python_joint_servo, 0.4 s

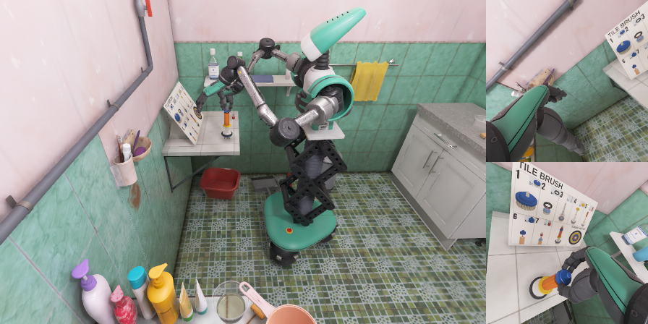R joints 116 41 -118 115 65 -85 117, 493 -168 1027, 3 3 -100, 75 -66 1, 28, tips 16 27 124, 24 70 126, 6 70 125, -10 43 56, -22 41 51. L joints 74 41 -39 103 53 -103 38, 538 204 1195, 0 0 -100, -100 0 0, 96, tips 15 12 123, 21 -106 124, 4 -106 125, -13 -107 122, -28 -104 102. Torso joints 316. Base. Camera 435 1240 1660, -2 -81 -59, -100 2 1
right.servo_j([2.027, 0.719, -2.061, 1.999, 1.129, -1.478, 2.041])
right.gripper.move(0.028)
right.move_thumb(0.016, 0.027, 0.124)
right.move_index(0.024, 0.070, 0.126)
right.move_middle(0.006, 0.070, 0.125)
right.move_ring(-0.010, 0.043, 0.056)
right.move_little(-0.022, 0.041, 0.051)
left.servo_j([1.292, 0.719, -0.674, 1.790, 0.921, -1.802, 0.666])
left.gripper.move(0.096)
left.move_thumb(0.015, 0.012, 0.123)
left.move_index(0.021, -0.106, 0.124)
left.move_middle(0.004, -0.106, 0.125)
left.move_ring(-0.013, -0.107, 0.122)
left.move_little(-0.028, -0.104, 0.102)
torso.move(0.316)
base.move(0.000, 0.000, 0.000)

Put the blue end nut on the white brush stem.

right.servo_j([1.946, 0.416, -2.025, 1.551, 1.587, -1.848, 2.698])
right.gripper.move(0.013)
right.move_thumb(0.016, 0.042, 0.120)
right.move_index(0.022, 0.061, 0.124)
right.move_middle(0.006, 0.063, 0.123)
right.move_ring(-0.010, 0.042, 0.056)
right.move_little(-0.021, 0.041, 0.052)
left.servo_j([1.298, 0.717, -0.672, 1.789, 0.924, -1.806, 0.666])
torso.move(0.314)
